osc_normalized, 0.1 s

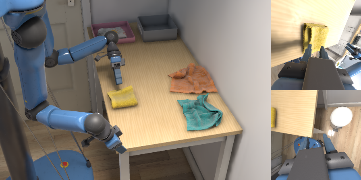R 348 -334 80, 41 32 -85, 30 -93 -21, 50. L 421 98 77, 4 -64 -76, -2 -77 64, 30. Base. Camera 210 -1325 1093, 16 79 -60, 98 -20 0

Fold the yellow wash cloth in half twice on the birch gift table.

[0.000, 0.000, 0.000, 0.000, 0.000, 0.000, -0.06, -0.001, -0.001, 0.029, 0.000, 0.000, 0.000, 0.36, 0.000, 0.000, 0.000]
